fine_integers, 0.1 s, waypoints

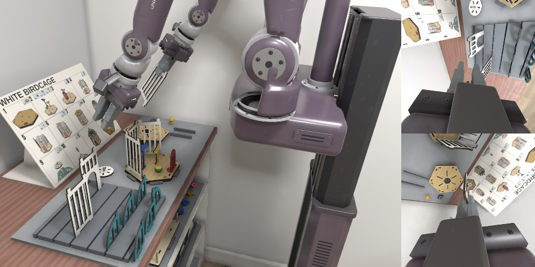R 425 -148 300, 54 7 -84, 57 70 43, 3. L 442 194 271, 48 1 -88, -84 28 -46, 20. Base. Camera 29 847 625, 22 -86 -46, -96 -27 4
42548,-14760,29963,9825,24225,3861,319,44239,19418,27138,-16297,21583,-4113,2019,0,0,0

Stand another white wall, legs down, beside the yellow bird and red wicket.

39063,-11188,30421,9268,27400,2191,19,45167,26163,23945,-19679,22042,-1620,2019,80,-65,1
